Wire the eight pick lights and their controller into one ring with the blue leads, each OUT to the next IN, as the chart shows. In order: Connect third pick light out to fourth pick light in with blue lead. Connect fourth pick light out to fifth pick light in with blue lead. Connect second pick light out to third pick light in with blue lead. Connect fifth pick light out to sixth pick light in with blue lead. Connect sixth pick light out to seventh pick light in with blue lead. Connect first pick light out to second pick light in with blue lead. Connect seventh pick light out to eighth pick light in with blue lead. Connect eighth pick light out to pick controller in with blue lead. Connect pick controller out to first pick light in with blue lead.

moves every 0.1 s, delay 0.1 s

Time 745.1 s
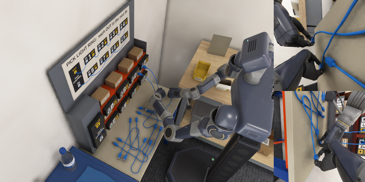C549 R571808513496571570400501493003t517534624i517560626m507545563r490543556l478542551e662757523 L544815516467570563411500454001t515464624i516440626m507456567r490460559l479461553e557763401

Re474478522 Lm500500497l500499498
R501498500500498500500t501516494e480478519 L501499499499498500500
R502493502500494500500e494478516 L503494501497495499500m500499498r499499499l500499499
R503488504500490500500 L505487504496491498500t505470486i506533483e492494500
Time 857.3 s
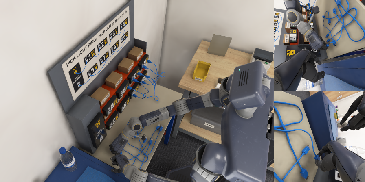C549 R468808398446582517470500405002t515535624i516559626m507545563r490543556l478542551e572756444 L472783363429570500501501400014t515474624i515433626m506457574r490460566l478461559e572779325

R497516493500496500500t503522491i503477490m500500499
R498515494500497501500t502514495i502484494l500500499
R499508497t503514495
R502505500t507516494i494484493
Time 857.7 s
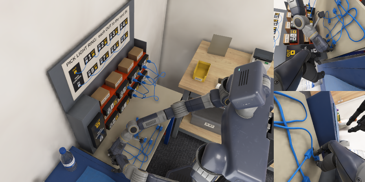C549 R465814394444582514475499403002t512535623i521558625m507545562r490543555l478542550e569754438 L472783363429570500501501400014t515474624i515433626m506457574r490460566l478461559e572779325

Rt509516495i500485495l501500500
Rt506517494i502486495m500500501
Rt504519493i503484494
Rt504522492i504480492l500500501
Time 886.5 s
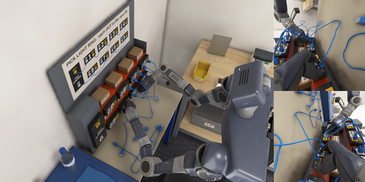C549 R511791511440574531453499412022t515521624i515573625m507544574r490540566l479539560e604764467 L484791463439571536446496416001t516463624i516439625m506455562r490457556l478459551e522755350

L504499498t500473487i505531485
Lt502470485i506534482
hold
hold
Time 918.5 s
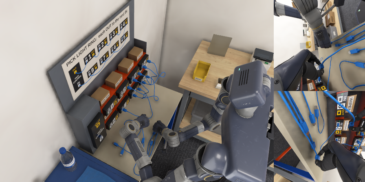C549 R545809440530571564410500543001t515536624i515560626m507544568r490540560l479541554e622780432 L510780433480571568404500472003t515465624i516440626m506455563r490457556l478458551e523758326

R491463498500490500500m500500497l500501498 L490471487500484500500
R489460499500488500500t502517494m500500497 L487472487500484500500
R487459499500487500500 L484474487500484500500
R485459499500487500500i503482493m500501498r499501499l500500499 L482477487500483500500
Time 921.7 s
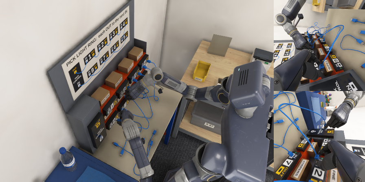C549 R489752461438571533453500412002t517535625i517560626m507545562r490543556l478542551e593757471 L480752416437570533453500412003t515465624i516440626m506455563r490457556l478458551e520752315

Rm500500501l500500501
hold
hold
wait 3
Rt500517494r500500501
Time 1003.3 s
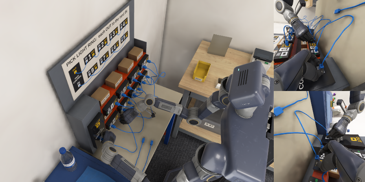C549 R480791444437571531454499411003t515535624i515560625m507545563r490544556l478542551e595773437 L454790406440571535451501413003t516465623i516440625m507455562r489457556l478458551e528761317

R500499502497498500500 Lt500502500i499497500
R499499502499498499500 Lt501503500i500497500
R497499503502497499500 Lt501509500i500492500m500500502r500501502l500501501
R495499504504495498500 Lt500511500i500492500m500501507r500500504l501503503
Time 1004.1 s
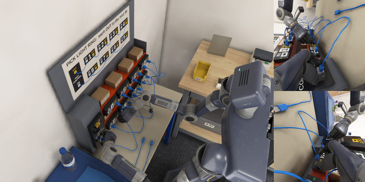C549 R477791446437573527464504407003t516535624i516560625m507545563r490544556l478542551e589769441 L455790405440572535450501413022t515479624i515428625m507456570r490459562l479461556e529762317

R494498508501499500500t501526489i505473488 Lm500500502r500501503
R493499509t500528487i506470486 Lm500500501l501501502
R493499510t501531485i507467483 Lr500499501l500500502
R493498508 Lr500499501
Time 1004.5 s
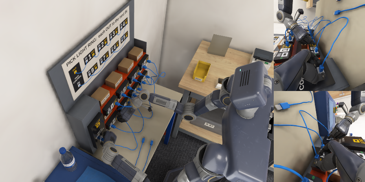C549 R476791447437573526467505406002t518536623i516561625m507545563r490544556l478542551e586768442 L456789405440572535451501413022t515479625i515428625m507456574r490460565l479461558e528762317

R494497506t500530486 Ll500500501
R495497507501501501500
R496499509
R498499505499503502500
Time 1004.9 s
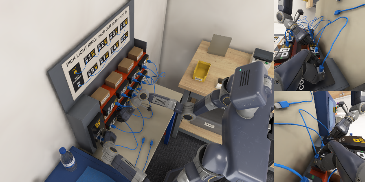C549 R476791447437574526467505406001t518537623i516561625m507545563r490544556l478542551e585767443 L455789405440572535451501413022t515479625i515428625m507456574r490460566l478461560e528761318

R500500501497506503500t501530485
R503500499495507503500
R504500498495507503500
R504499498
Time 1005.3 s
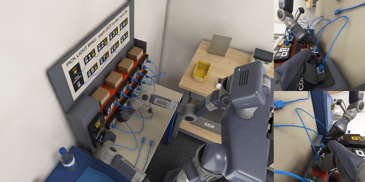C549 R476791446437573527460499408001t516537623i515561625m507545563r490544556l478542551e588769441 L455790406440572535450501413022t515479625i515428625m507456574r490460566l478461560e528761318

R504499498t503524489i505474488r500500499
R503499498499500500500t503518493i504480492m500500499
Rt503522491i504477490
Rt504526489i504474488
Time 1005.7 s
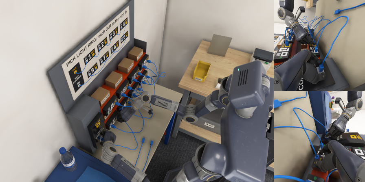C549 R476791446437573527458497409002t516536624i517561625m507545562r490543556l478542551e590770440 L455790406440572535450501413022t515479625i515428625m507456574r490460566l478461560e529762317

Rt505529486i504470485m500500501
Rt505532484i504467483
L502499499
Ri506468484
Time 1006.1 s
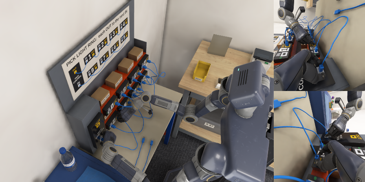C549 R476791446437573527458497409002t516536624i516560625m507545563r490543556l478542551e590770440 L455790406440572535451501413022t515479625i515428625m507456574r490460566l478461560e529762317

Rt506532484
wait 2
R503499498500500500500t503517494i503483494
Rt499500500i500499500
Rt500498500i500501500
Rt500498500i499502500 L502499500
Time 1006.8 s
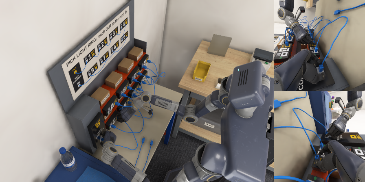C549 R476791446437573527458497409003t516535624i516561626m507545563r490543556l478542551e590770440 L455790405440572535450501413022t515479625i515428625m507456574r490460566l478461560e529762317

Rt501497499i500503499 L502499500
Rt501492500i500508500m500500502r500499502l500499501
Rt500488500i500509500m500498506r500496504l501497503
Rm500499504r500499505l501498506
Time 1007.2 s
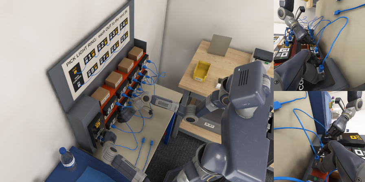C549 R477791446437573527458497409010t516531623i515565625m507545563r490543556l478542551e590770440 L455790405440572535451501413022t515479625i515428625m507456574r490460566l478461560e529762317

Rt499495501m500500506r500499503l500499504
Rm500500506r500501504l500500502
Rr500500503l500500502
Rm500499503r500501503
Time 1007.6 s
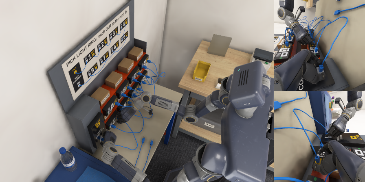C549 R477791446437573527458497409022t515521625i515572625m507544571r490541561l478540556e590770440 L455790405440572535451501413022t515479625i515428625m507456574r490460566l478461560e529762317

Rr500500502
Rr500500502l500500502
R505496499
R512489496r500499501l501500501
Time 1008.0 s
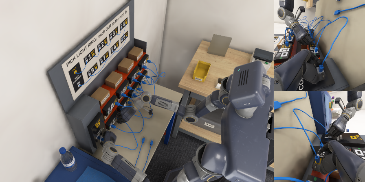C549 R477791446437573527458497409021t515521625i515572625m507543574r490541565l478540558e590770440 L455790405440572535451501413022t515479625i515428625m507456574r490460566l478461560e529762317

R520485490r500499501l501500501 L505495498
R528487483501502500500 L512488494
R535491476502503501500 L521483490499500500500
R540495471503503501500 L531482488499502499500
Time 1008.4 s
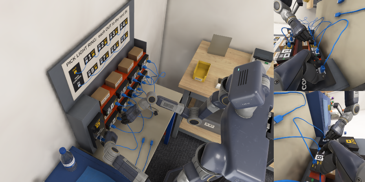C549 R486786440437572529456498410021t515521625i515572625m507543574r490540566l479540560e596773438 L458787404440572535451501413022t515479625i515428625m507456574r490460566l478461560e530762316

R543498470502505501500 L537485489499504498500
R544501471501507500500 L540489492498505498500
R541502474500507500500 L535493496498507498500e510504493
R536503478500506500500 L523497500499511499500e500497494
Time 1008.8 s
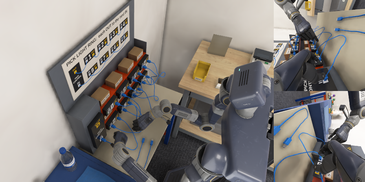C549 R505785428439571536449500414021t515521625i515572625m507543574r490540566l479540560e614779430 L474781399443573537445501416022t515479625i515428625m507456574r490460566l478461560e538767312

R526503484500508500500 L515500502499515500500
R515502490500511499500 L514501503500518500500
R509501494500513499500 L515501505500519500500
R508501495500516500500 L515502506500519500500
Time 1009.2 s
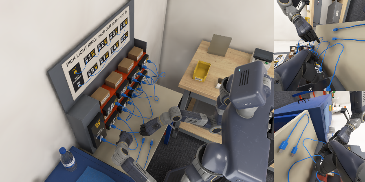C549 R514786422445571544438500422021t515521625i515572625m507543574r490540566l479540560e626780427 L482781401454574549428500431022t515479625i515428625m507456574r490460566l478461560e537765310

R509500494500518500500 L516502507500519500500
R508500495500518500500 L516502507500518499500
R508500496500518500500 L516502507500518500500
R508501496500518500500 L516502508500519500500
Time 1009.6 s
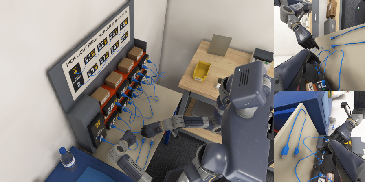C549 R518787420458571557420500441021t515521625i515572625m507543574r490540566l479540560e627780427 L489782404469574560411500454022t515479625i515428625m507456574r490460566l478461560e531762312

R508501497500518501500 L516503508500519500500
R509501497500518501500 L515503508500519500500
R511501497500519500500 L515503508499518500500
R514502497500519500500 L515504508499518500500e484488513
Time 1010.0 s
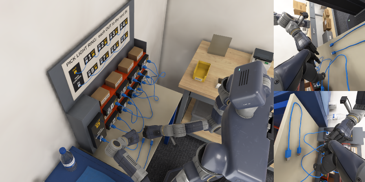C549 R522788419475571566406500465021t515521625i515572625m507543574r490540566l479540560e623780428 L496783408487574566402500481022t515479625i515428625m507456574r490460566l478461560e526759316

R518503498500518500500 L514506507500518500500e485489513
R520503498500518500500 L513506507500516500500
R521504499500518499500 L517512509500514500500
R521504499500518499500 L524522514500514500500
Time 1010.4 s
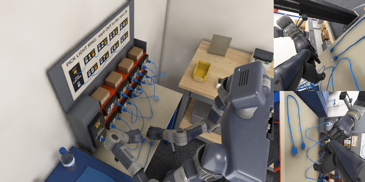C549 R530789418494571570400499492021t515521625i515572625m507543574r490540566l479540560e618780428 L502786411505574567400500507022t515479625i515428625m507456574r490460566l478461560e520754322

R519503499500515500500 L527533515501514500500
R514502500500511500500 L526540514502512500500
R509501500500507500500 L519539510503508500500
L511532505504504500500e505505508
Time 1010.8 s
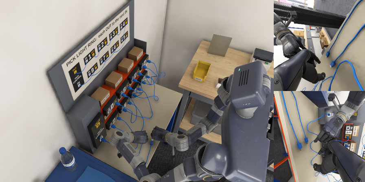C549 R538790418508571570401499512021t515521625i515572625m507543574r490540566l479540560e615780427 L513802417518573567403500526022t515479625i515428625m507456574r490460566l478461560e521757330

L505520501503501499500
L502508499
hold
hold
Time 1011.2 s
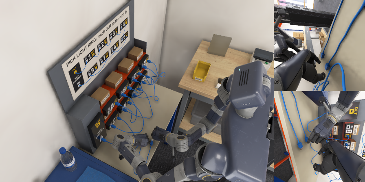C549 R538790418509571570401500513021t515521625i515572625m507543574r490540566l479540560e615779427 L515809418520570569404500528022t515479625i515428625m507456574r490460566l478461560e523758332

hold
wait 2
R500501500 L500499501
hold
R501500501
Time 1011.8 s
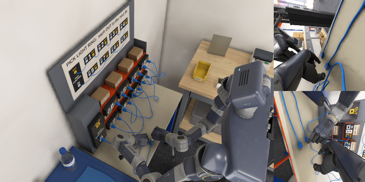C549 R538791418509571570401500513021t515521625i515572625m507543574r490540566l479540560e615779427 L515809418520570569404500527022t515479625i515428625m507456574r490460566l478461560e523758333

hold
hold
L501504500498500501500t500495499i500503500
L501508500496500502500i500504500
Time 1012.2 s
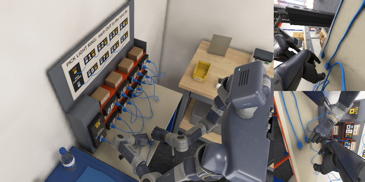C549 R538791418509571570401500513021t515521625i515572625m507543574r490540566l479540560e615779427 L515809418520570568404500527022t515479625i515428625m507456574r490460566l478461560e522758333

L502509500496500502500t500495500i500504500
L502509500497500501500t500498500i500502500
L502510500t501488497i501511497m500500498r500500498l501500498
L501510500t500497499i500503499m499500500r500501500l501500500
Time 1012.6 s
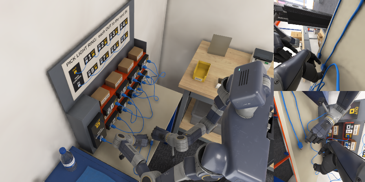C549 R538791418509571570401500513021t515521625i515572625m507543574r490540566l479540560e615779427 L515813418518574565404500528014t515473624i515432625m507456574r490460566l478461559e522758334

L501506500t501490498i501510498m500500498r500500498l501499499
Lt500504501i500496501m500500501r500500501l500500501
Lt500499500i500501500m500500499r500500499l500500499
Lt501496499i501505499m500500497r500500497l500500497
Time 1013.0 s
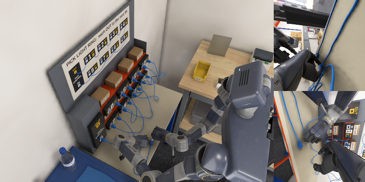C549 R538791418509571570401500513021t515521625i515572625m507543574r490540566l479540560e615779427 L515815418518574565404500528006t515468623i516438624m507457573r490460565l479461559e523758335

Lt501497500i500503500r500500497l501500497
Rt500504500i500496500 Lt501496499i501504499m500500497r500500497
Rt501508499i501493499 Lt502486496i503514496m500500497r500499498l500499498
Rt500503500i500497500 Lt503475489i504525489m500500497r500499497
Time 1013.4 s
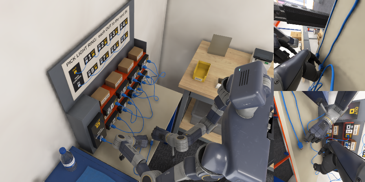C549 R538791418509571570401500513019t515523625i515570626m507543574r490540566l479540560e615779427 L515815418519574565404500528004t515466623i516438624m507456569r490460562l479461556e523758335

Rt500508498i500493498r500500499l500500499 Lt504472488i505528487m500500497l500499498
Rt499499500i499501500r500499500l500499500 L499501499t504473487i504529486m500500497r500499497l500499498
Rr500499500 L498493499l500499498
Rt500496501r500500501 L498481500t505473487m500499498r500499498l500499498
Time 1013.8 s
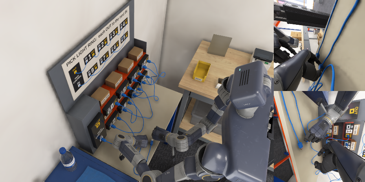C549 R538791418509571570401500513011t515528624i515566625m507543574r490540566l479539559e615779427 L515815418519574564404500528001t514464622i516440624m507456565r490459558l478459553e522758335

L497473499500500501500t504479492i504522491m500499498r500499498l500499498
R501500499500501500500 L496471498499499501500t503487496i503514495m500499498l500499498
R498503498500504500500 L492473496500493500500t503491497i502512496m500499498r499499498e496495488
R494507497500507500500 L487476493500488500500t502490497
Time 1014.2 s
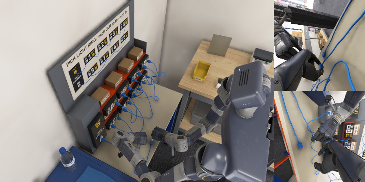C549 R538791418510571570401500514015t515526625i515568625m507543574r490540566l479539560e614779427 L513804417516575564403499526003t515465623i516439624m507455563r490458556l478458551e521757333

R490512495500510500500 L482477490500484500500
R487515494500513500500 L479476489500482500500i502511496r500499500
R488515495500513500500 L478475489500482500500t501487496i502512496m500500501
R490514496500511500500 L479476490501483500500
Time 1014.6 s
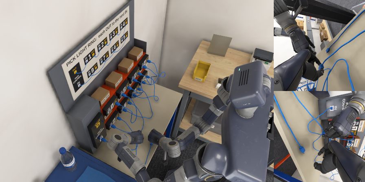C549 R533797415522571567405500531015t515526625i515568625m507543574r490540566l479539560e606777424 L503794413500575566400499501004t515466623i516440624m507455562r490457555l478458550e522757324

R492517497500507500500 L484481493501486500500
R493519497 L490487495500490500500
R495519497 L496493498
R496517498499500501500 L499497500
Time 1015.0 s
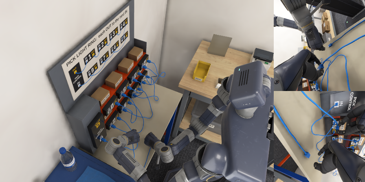C549 R529805414528570566408500539015t515526625i515568625m507543574r490540566l479539560e599775421 L496786410488574566402500483003t515465623i516439624m507455563r490457555l478458550e524758319

R498510499
hold
hold
hold
hold
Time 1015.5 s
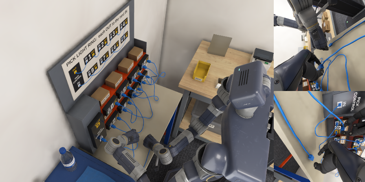C549 R528808413527571565408500539015t515526625i515568625m507543574r490540566l479539560e598775420 L496786410488574566401500483003t515465623i516439624m507455563r490457555l478458550e524758319

hold
hold
L502500501
hold
hold
L502499500
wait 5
R502503500500496500500t500504499i500499500r500500499
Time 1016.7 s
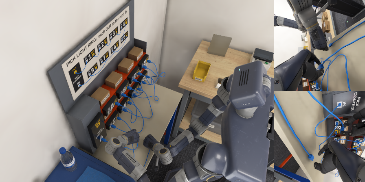C549 R528808413527571565408500539015t515526625i515568625m507543574r490540566l479539560e599775420 L496786410488574566401499483003t515465623i516439624m507455563r490457555l478458550e524758319

R503507500500492500500t501508498i501495499m500500499r500500498l500501498
R503509501500491500500t500503500i500499500m499500500r500500499l500501500
R502510501500492500500t500504499i500496499m499500499r500500499l500500499
R501512501t499496501i499502501m500500501r500500501l501500501
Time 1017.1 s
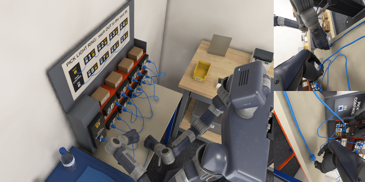C549 R529811413521571567405500530008t516531623i516565625m507543573r490540565l478539559e602776422 L496786410488574566401500483003t515465623i516439624m507455563r490457555l478458550e524758319

R501512500 Lt500487496
R501508500i500502501
hold
hold
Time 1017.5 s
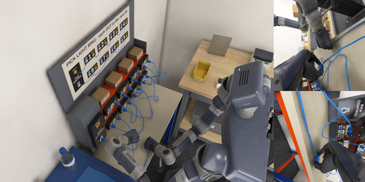C549 R528815413519571568404500527012t514528624i515567625m507543574r490540566l479539559e604777423 L496786410488574566401500483003t514465623i516439624m507455563r490457555l478458550e524758319

Rt501499500
hold
Rt501498500
Rt501504500i500495500
hold
Ri501494500
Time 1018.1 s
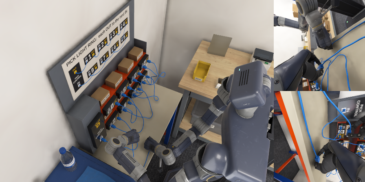C549 R528815413519571568404500527011t514528624i515566626m507543574r490540566l479539559e604777423 L496786410488574566401499483003t514465623i516439624m507455563r490457555l478458550e524758319

R502501501500500500500t501504500i501493499
Rt500504500i501493499
Rt500504500i501493500
Rt501500500i500498500
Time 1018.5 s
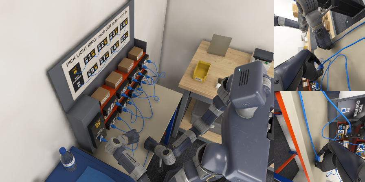C549 R528815413518571568404500527005t515532624i515561626m507543574r490540566l479539559e604777423 L496786410488574566401499483003t514465623i516439624m507455563r490457555l478458550e524758319

Rt502513496i503486495m500500499r500500499l500500499
Rt503526490i505474488m500500497r500500497l500500497
Rt504534484i507467482
R502500500m500500497r500500497 L501498500500499500500
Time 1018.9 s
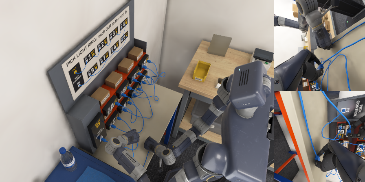C549 R528815413518571568404499526002t515534624i516559626m507543572r490540564l479539558e604777423 L496786410488574566401499483003t513465623i516439624m507455563r490457555l478458550e524758319

R502491500t504533484i507467482m500500497r500500497l501501498 L498493497500495500500e500499494
R501480500500499500500m500500497l501501498 L495486494500491500500
R499472500t503526489i505473487m500500497r500500497l501501498 L492478491500487500500t503487495
R498469499500499500500t503518494i504480492m500500497r500500497l500500498 L490472489500483500500
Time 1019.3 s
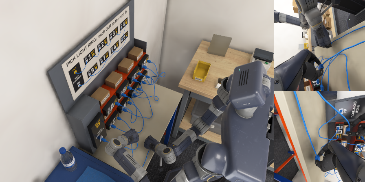C549 R528810413518571569403500526001t515535624i516559625m507543569r490540561l479540555e604777423 L494782408482575564404500473003t514465623i516439624m507455563r490457555l478458550e525758316

R498469499500494500500t502515495i502483494m500500497l500500498 L488470488500481500500
R497470499500489500500i501483494m500500497r500501497l500500498 L488471488500481500500
R496468500500485500500t503516495m500500497l500501498 L487472490501481501500e502497488
R494466500500482500500 L485472492501481501500
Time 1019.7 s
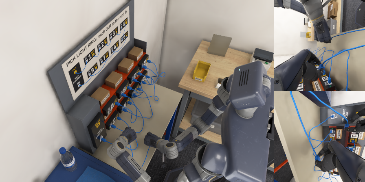C549 R526796413510571570401500514002t514534624i516559626m507543565r490540558l479540552e603777423 L487770403465574557415500448003t514465623i516439624m507455563r490457555l478458550e527758311

R494465499501482500500 L482473493500481500500
R493466499501482500500i503484494m500501499r499501499l500501499 L480474494500482500500
R491467500500481500500 L479476496500482500500
R489469501500481500500t503519494i503482493m500501499r499502499 L478478498500482500500
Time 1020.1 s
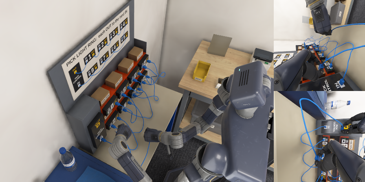C549 R522781412490571570401500486003t515533624i516559626m507544563r490541556l478542551e605778425 L478758399450574545433500426003t514465623i516439624m507455563r490457555l478458550e526756308

R487471503500481500500t503522492i503479491 L480482501500484501500
R484474505500481501500t504525490i505476489 L482486504500487501500
R481476506500481501500t504528488i505473487 L481490507500492500500
R479478507500482500500t505531486i506470485 L479492509500496500500
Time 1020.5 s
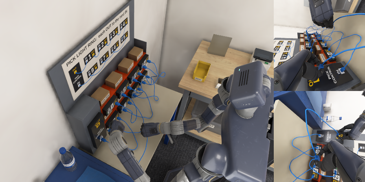C549 R514769413471570565409500459003t515533624i516558626m507545562r490543556l478542551e604777427 L468751399442574533451500413003t514465623i516439624m507455563r490457555l478458550e522752309

R477481508500482500500t505534483i507467482 L480494510
R475483509500481500500t505534484 L484497510500499501500
R474484510500481500500 L492498506500499501500
R473484510500481500500t505533484 L499498502
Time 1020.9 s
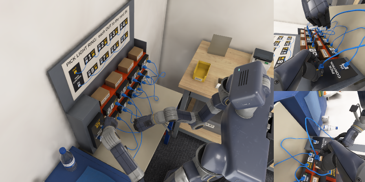C549 R502761416454571554424501435002t515534624i516558626m507545562r490543556l478542551e597775430 L460750403441574531453500412003t514465623i516439624m507455563r490457555l478458550e516747313

R473485511500481500500
R473486511499482500500
R474488511499485501500
R475490512500490501500
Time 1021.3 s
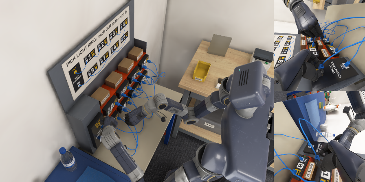C549 R489755420442571540444501417002t515534624i516558626m507545562r490543556l478542551e587769436 L459749403440574531453500411003t514465623i516439624m507455563r490457555l478458550e516747313

R474493514500494500500
R472494514500496500500
R474495513499497501500
R480496511499498501500
